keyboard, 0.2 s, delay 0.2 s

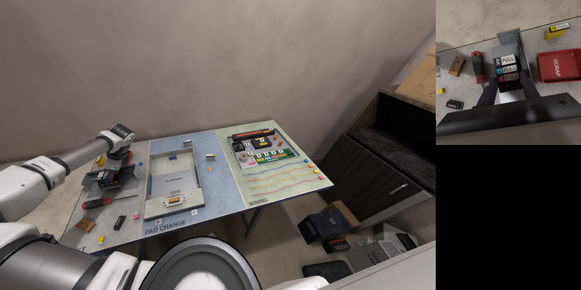R -459 523 365, -52 84 -13, -26 -1 97, 47. Base. Camera 606, 0 70 72, 100 0 0

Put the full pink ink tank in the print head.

> z10
